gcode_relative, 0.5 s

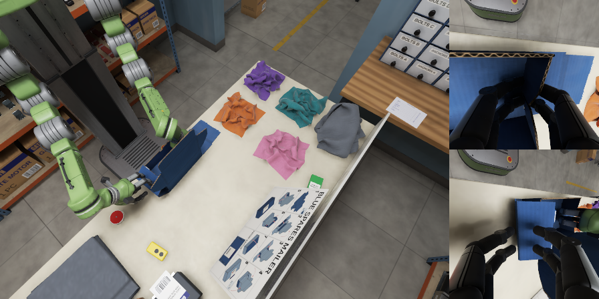R 555 -181 884, -2 59 -80, -3 80 59, 30, tips 18 -23 146, 18 23 147, -18 23 147, -18 -23 147. L 544 74 818, -1 25 -97, -2 97 25, 0, tips 18 6 146, 18 -6 145, -18 -5 143, -18 8 144. Base. Camera 1012 -211 1806, -30 34 -89, 78 63 -2

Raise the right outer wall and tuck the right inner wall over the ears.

T1 G91 G1 X-1.2 Y26.9 Z-16.1 A13.7 B0.5 C0.3 S29.5
T2 G91 G1 X-1.3 Y-4.4 Z-3.8 A16.2 B0.4 C0.2 S0.0
T2 M100 (thumb) 0.6 -1.3 -0.9
T2 M100 (index) 0.0 -2.7 2.4
T2 M100 (middle) 0.0 -2.1 1.4
T2 M100 (ring) 0.0 -2.3 -1.9
